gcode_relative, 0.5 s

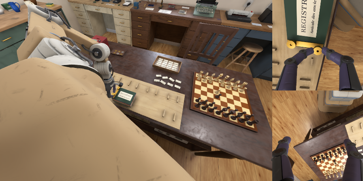R 325 -247 351, 0 0 -100, 0 100 0, 126, tips 0 -74 146, 0 74 147. L 145 425 87, -1 -1 -100, -76 -65 1, 16, tips 0 17 145, 0 -15 146. Base. Head 52 56. Camera 61 57 637, 34 44 -83, 79 -62 0

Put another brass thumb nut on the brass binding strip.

T2 G91 G1 X-0.3 Y-0.1 Z-6.1 A0.0 B0.0 C0.9 S1.0
